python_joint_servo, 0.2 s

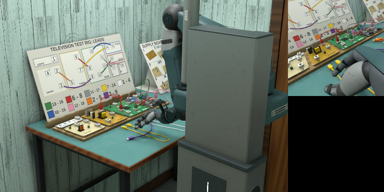R joints -94 65 130 -78 68, -14 475 51, -60 57 -56, 69 73 0, 11, tips 15 28 125, 15 65 125, 7 43 74. Torso joints 695. Base. Camera -1112 -671 698, 67 67 -31, 71 -70 0
arm.servo_j([-1.648, 1.133, 2.265, -1.364, 1.186])
arm.gripper.move(0.011)
arm.move_thumb(0.015, 0.028, 0.125)
arm.move_index(0.015, 0.065, 0.125)
arm.move_middle(0.007, 0.043, 0.074)
torso.move(0.695)
base.move(0.000, 0.000, 0.000)

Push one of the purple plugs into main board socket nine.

arm.servo_j([-1.677, 1.051, 2.282, -1.199, 1.070])
arm.gripper.move(0.012)
arm.move_index(0.015, 0.066, 0.126)
arm.move_middle(0.006, 0.043, 0.074)
